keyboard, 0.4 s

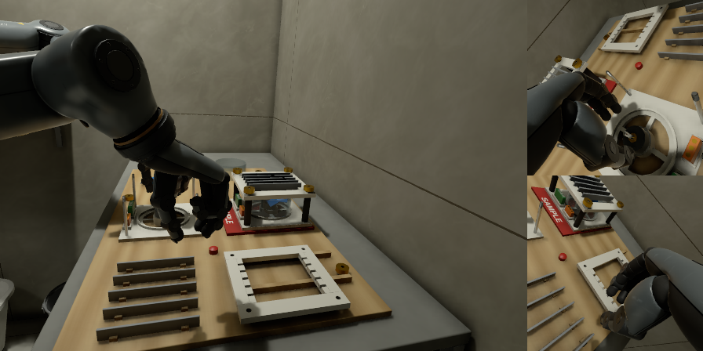R -86 202 374, 0 100 0, 76 0 65, 21, tips 17 28 123, 25 66 125, 6 66 124, -13 40 67. L -211 256 650, 0 100 0, -97 0 26, 49, tips 17 -14 124, 26 -79 125, 6 -79 125, -13 -40 66. Base. Camera 1171, 2 31 95, 100 -7 0

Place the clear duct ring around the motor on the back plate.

R> x1 L> z47 thumb -1 38 -8 index 4 -41 -12 middle 0 -32 -7 ring -1 -28 38
